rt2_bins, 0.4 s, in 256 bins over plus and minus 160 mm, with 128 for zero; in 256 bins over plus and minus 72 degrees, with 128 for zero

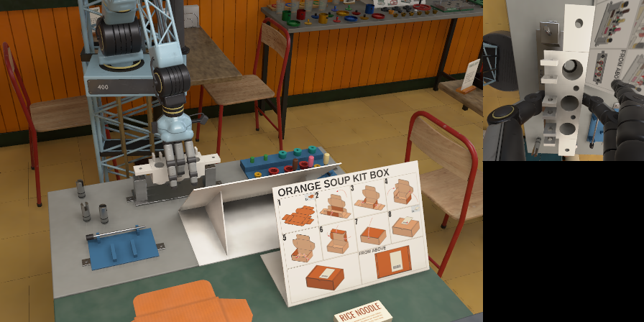R 536 198 932, 0 1 -100, 97 24 0, 53, tips 0 -40 175, 30 95 176, 0 37 178, -30 95 176. Base. Camera 1815 248 1786, -83 10 -55, 9 100 3

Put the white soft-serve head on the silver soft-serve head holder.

0 119 126 127 128 128 128 190 128 128 128 128 128 128 128 128 128 128 128 128 128 128 128
